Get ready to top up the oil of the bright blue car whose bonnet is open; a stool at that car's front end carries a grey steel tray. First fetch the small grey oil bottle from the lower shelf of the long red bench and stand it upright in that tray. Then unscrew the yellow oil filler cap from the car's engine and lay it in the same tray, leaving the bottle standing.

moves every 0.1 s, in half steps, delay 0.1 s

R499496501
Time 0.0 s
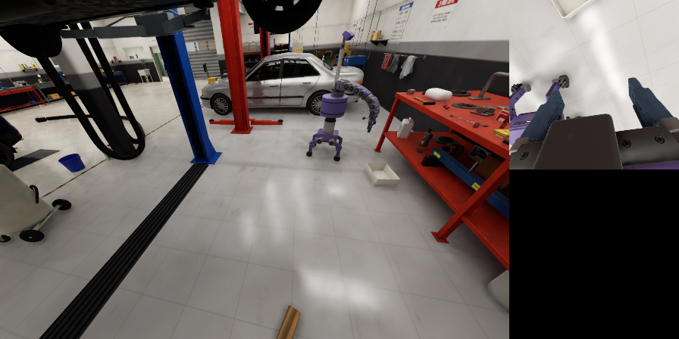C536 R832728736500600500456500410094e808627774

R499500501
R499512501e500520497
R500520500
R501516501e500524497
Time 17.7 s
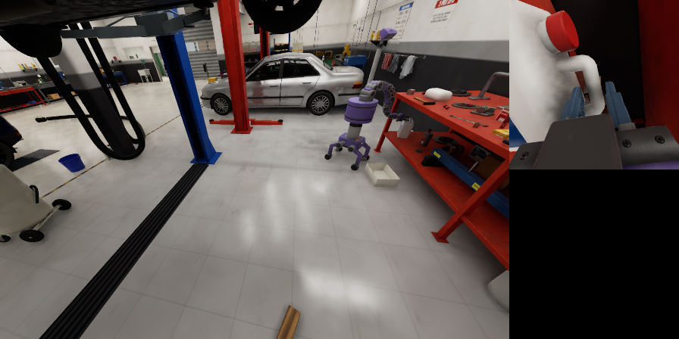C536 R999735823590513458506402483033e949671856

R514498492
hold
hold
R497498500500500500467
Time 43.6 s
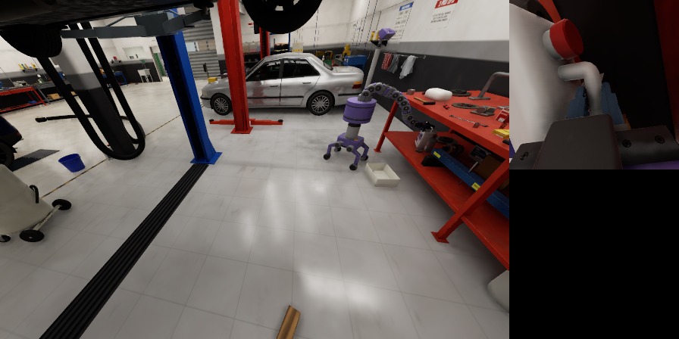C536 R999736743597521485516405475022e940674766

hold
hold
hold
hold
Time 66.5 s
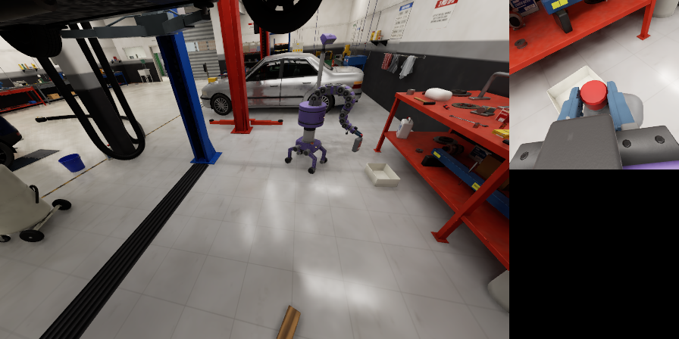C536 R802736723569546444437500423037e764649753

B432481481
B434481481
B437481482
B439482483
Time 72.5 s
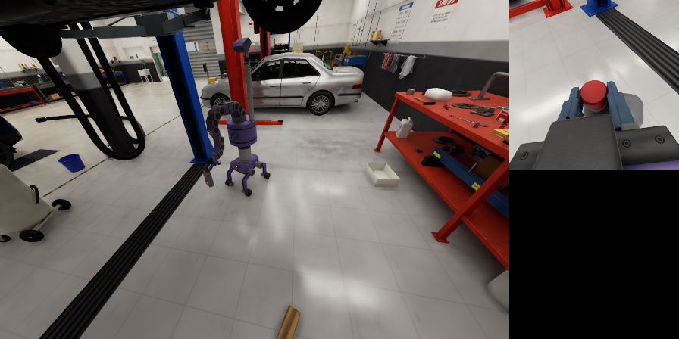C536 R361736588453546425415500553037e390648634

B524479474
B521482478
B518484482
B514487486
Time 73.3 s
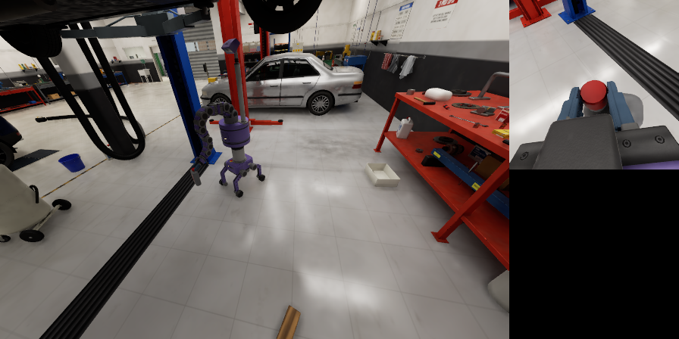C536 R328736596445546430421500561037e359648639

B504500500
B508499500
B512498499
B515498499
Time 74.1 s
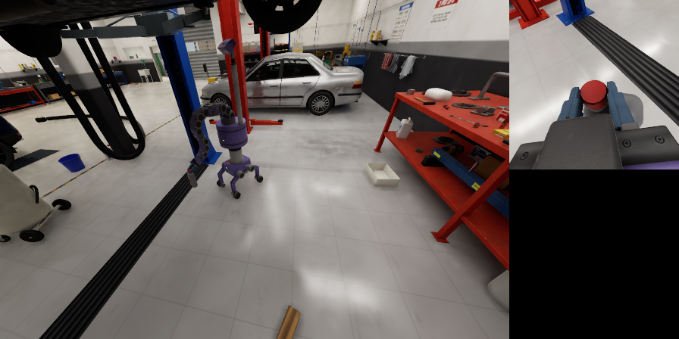C536 R319736589445546430421500562037e352648633

B533496498
B537496498
B540496498
B542496498
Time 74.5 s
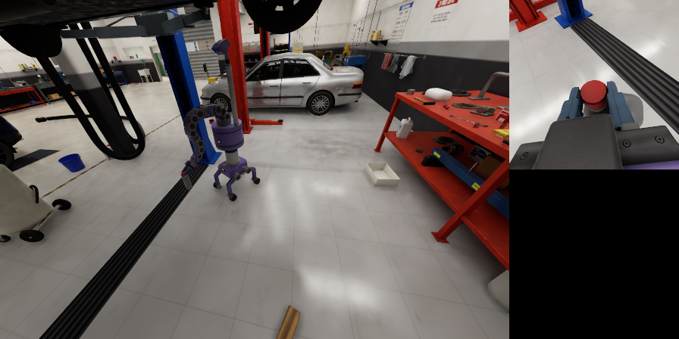C536 R307736580445546430422500562037e340648625

B545495497
B548495497
B552495497
B554495497
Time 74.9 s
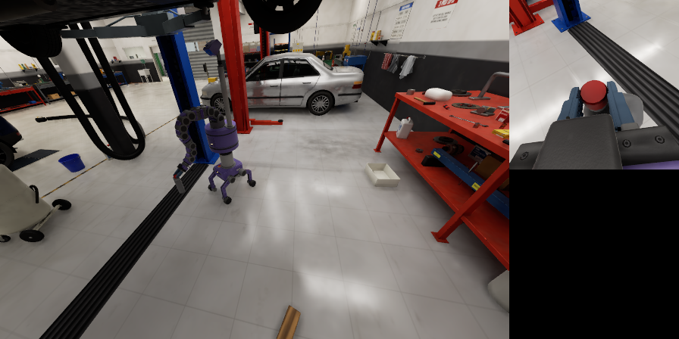C536 R290736569444546431422500563037e324648613

B556494497
B559493496
B561493496
B563493496
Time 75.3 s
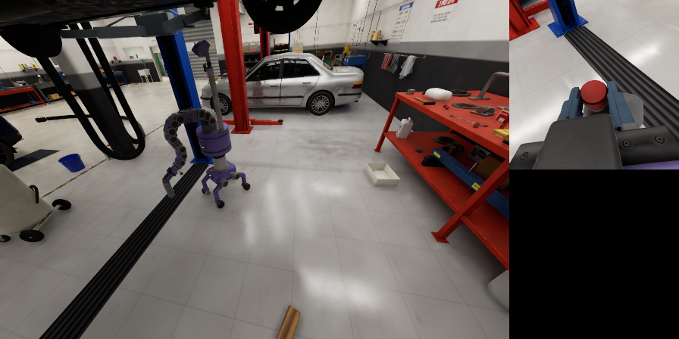C536 R266736553443546432423500564037e298648595

B565494496
B567493496
B569493496
B571493496
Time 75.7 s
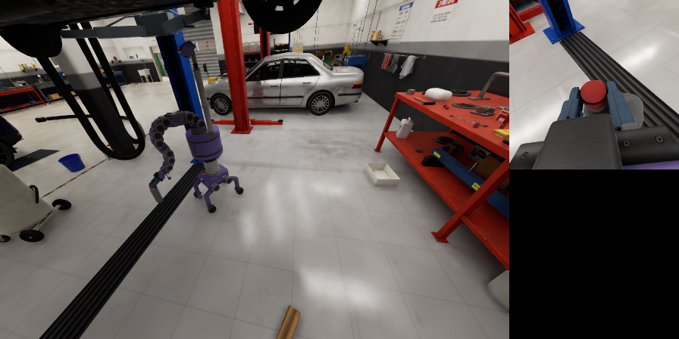C536 R244736539442546432424500565037e280648583

B572492496
B573492496
B573492496
B574492496
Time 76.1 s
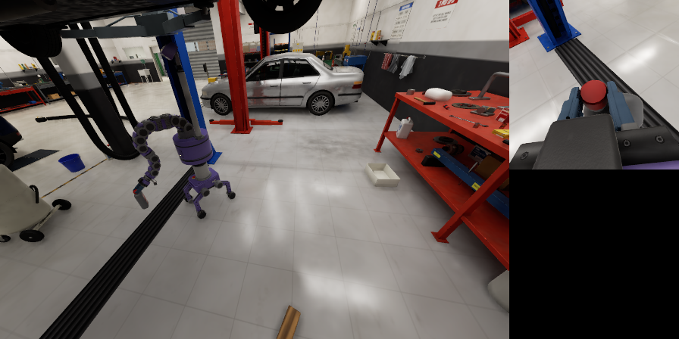C536 R217736521442546433425500566037e254648565

B575492496
B576492495
B577492495
B576492496
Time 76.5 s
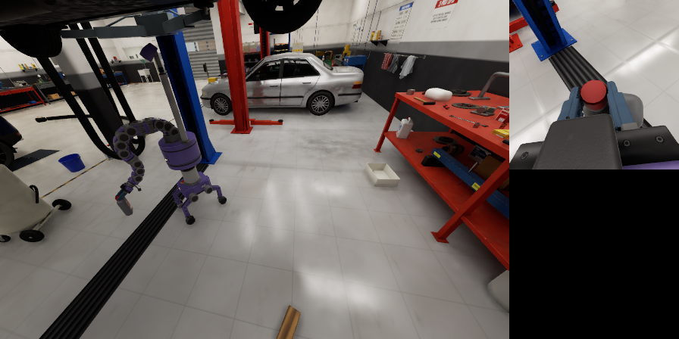C536 R189736504441546434426500567037e226648547

B576492496
B576491496
B576491496
B576490498
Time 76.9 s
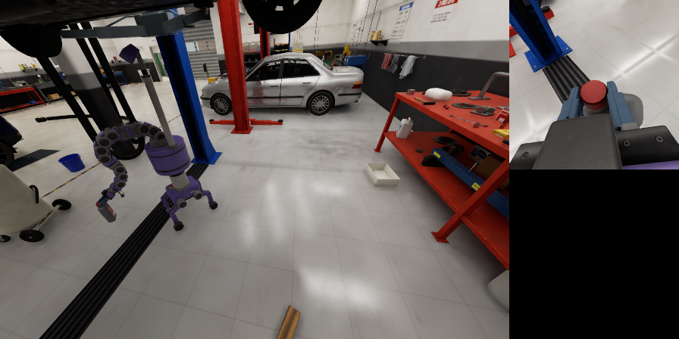C536 R162735486439545435426499568037e196649531

B575491496
B573493495
B572494495
B570495495
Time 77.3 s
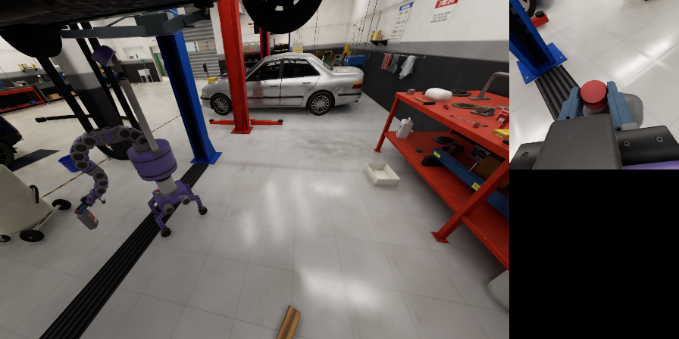C536 R131735470439546435427500569037e166649515

B568494495
B567493496
B566493495
B564493495
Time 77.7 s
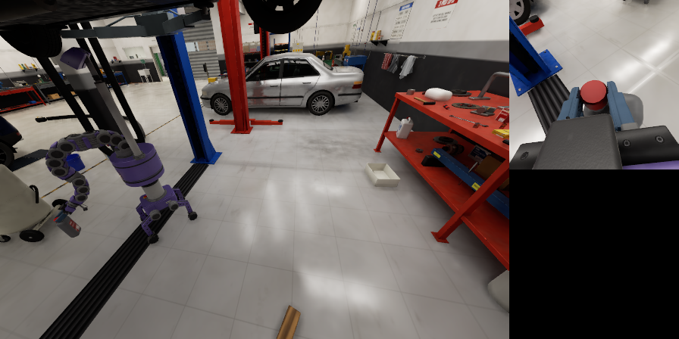C536 R104736455439546436428500569037e141649498

B562494495
B560493494
B558492495
B556491496
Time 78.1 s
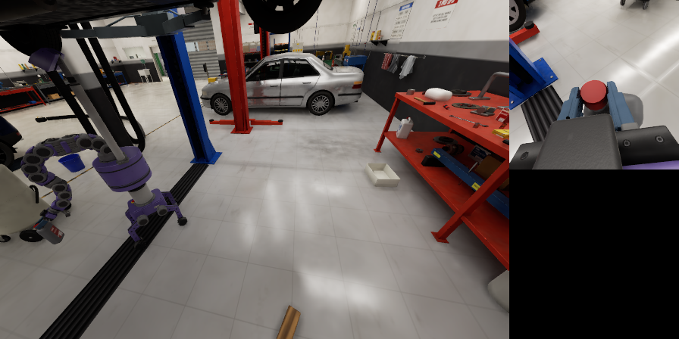C536 R082735441437546437429500570037e120648482

B553491497
B548491498
B543492498
B541494501
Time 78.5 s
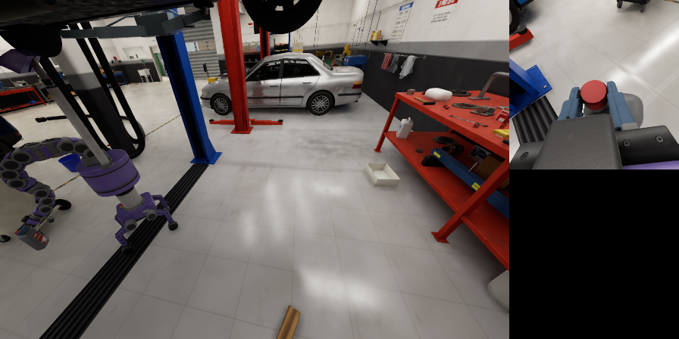C536 R057736430437546438430500571037e094649469

B539497500
B538500498
R506496497500500503500 B537501497
B534501497
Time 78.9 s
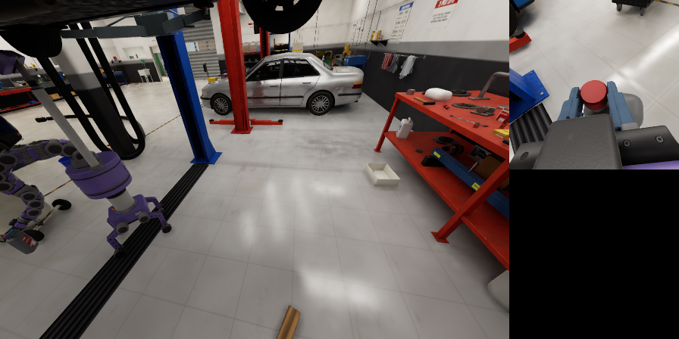C536 R045736424437546438430500571037e084649463

B529499498
B524498499
B519497500
B516497500
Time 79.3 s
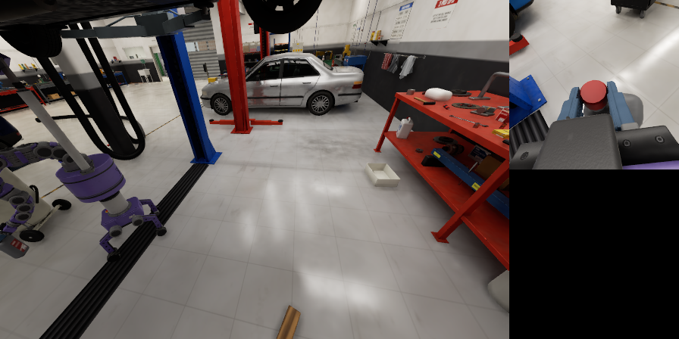C536 R034736417436545438430500572037e073649456

B512497500
B509499500
B505500501
hold
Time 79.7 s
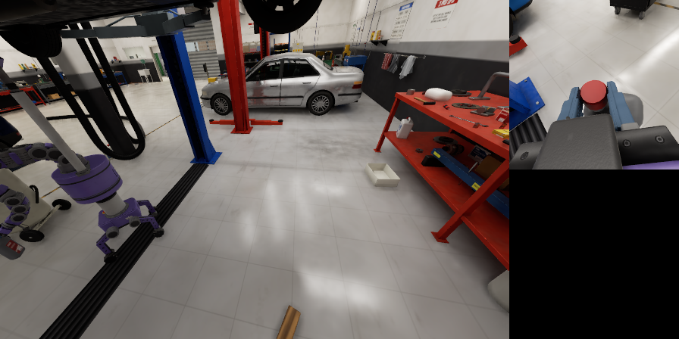C536 R029736415436545438431500572037e066649453

B501501501
B504502501
B508502500
B513502500
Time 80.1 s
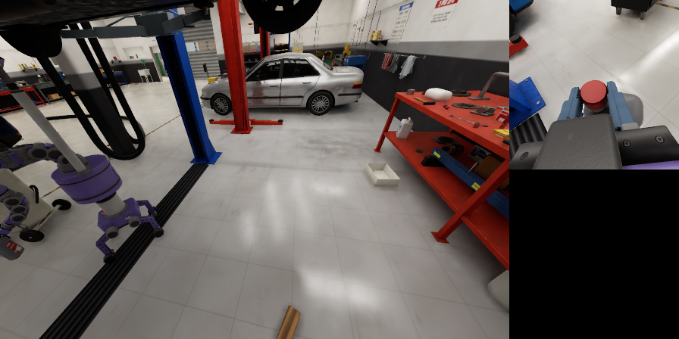C536 R028736413436545438430500572037e065649452

B517501502
B521500504
B524500505
B528500506
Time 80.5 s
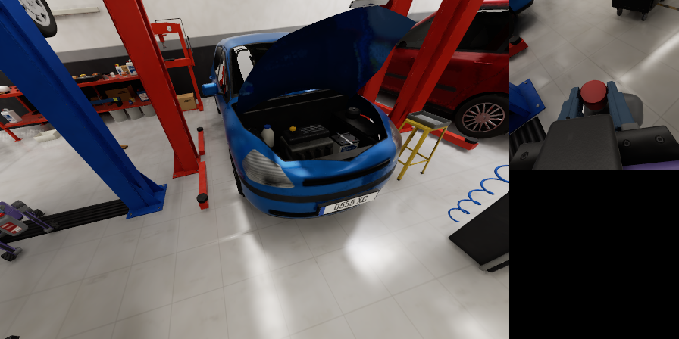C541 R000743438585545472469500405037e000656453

B532500506
B535500507
B538499508
B541499508
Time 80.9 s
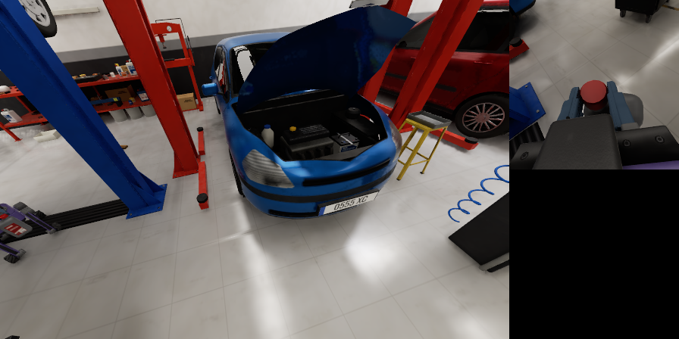C541 R007743434585545474470500405037e000656449

B545499509
B549499509
B552499509
B554498509
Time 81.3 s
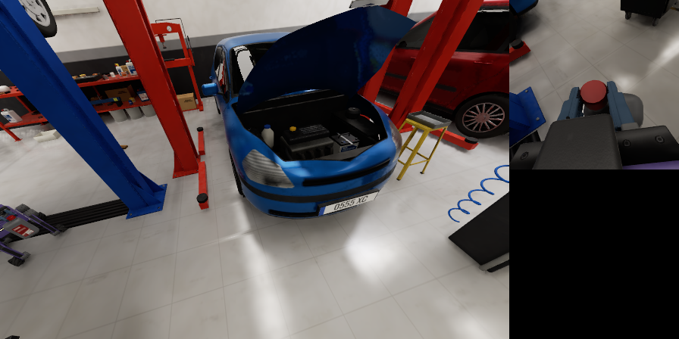C541 R027743430586546476473500404037e000655445

R493494506 B557499510
B559499510
B561501509
B563501510
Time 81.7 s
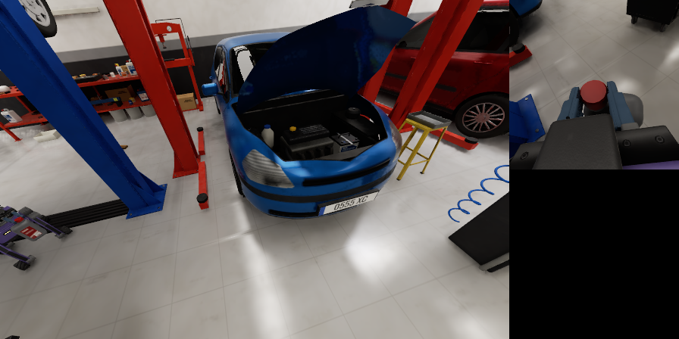C541 R050743425586545479476500403037e000655439

B564501511
B567501512
B569501512
B570501512
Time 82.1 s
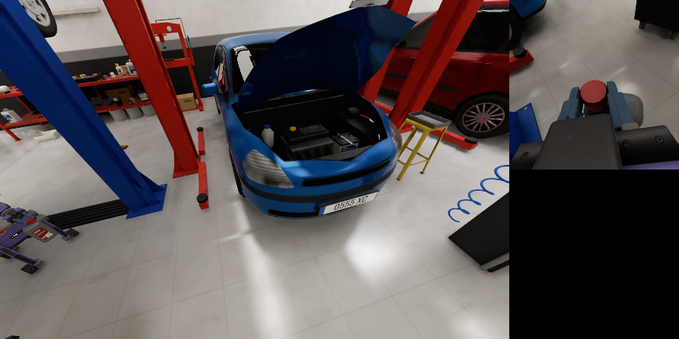C541 R083743420587546482480500402037e030655432

B571500512
B573500513
B574501513
B575501512
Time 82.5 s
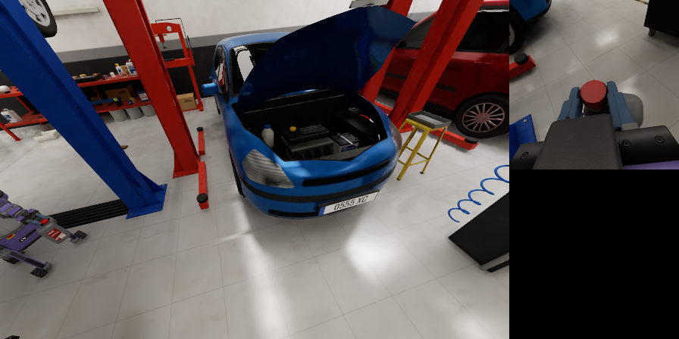C541 R113742417588545486484500401037e061655426

B576501512
B576501513
B576500514
B577499514
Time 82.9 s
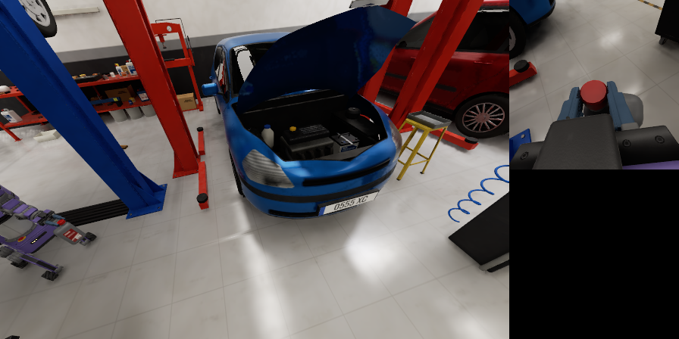C541 R142743415588545488487500401037e085656421

B577499514
B577500514
B576501514
B575501514
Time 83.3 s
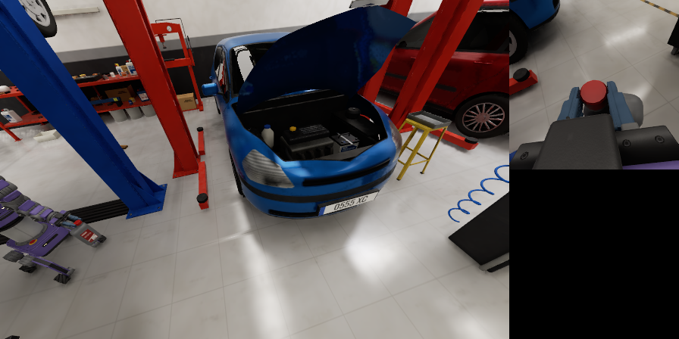C541 R175743413589545492491500400037e118656416

B574501514
B573501513
B571500513
B571500513
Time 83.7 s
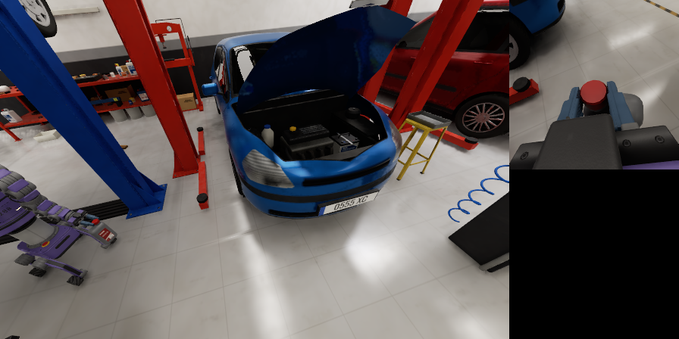C541 R208743413589545496495500400037e150656414

B569500512
B567501512
B565501512
B563500511
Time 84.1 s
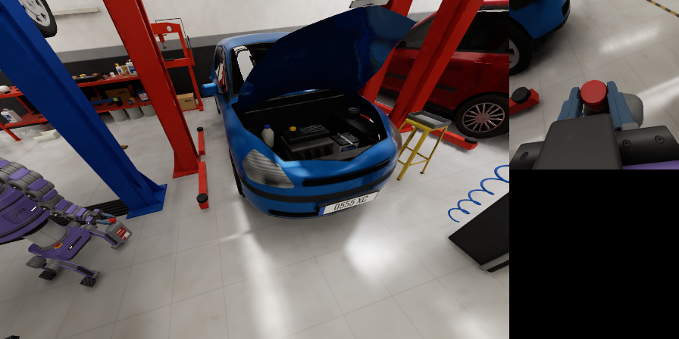C541 R237743415589545499499500400037e180656413

B561500510
B559500510
B556500510
B553500510
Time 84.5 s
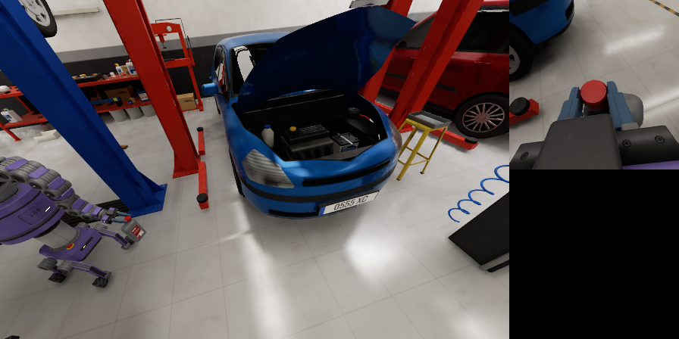C541 R263743416589545502502500400037e207656413

B550500509
B548500509
B545500508
B541500507
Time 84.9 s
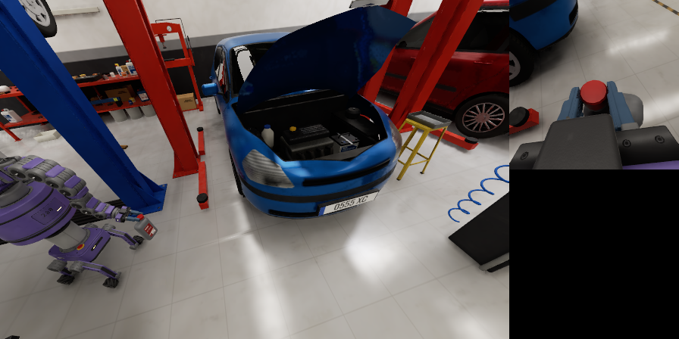C541 R285743419589545504505500400037e229656414

B538500507
B535500506
B531500505
B528500505
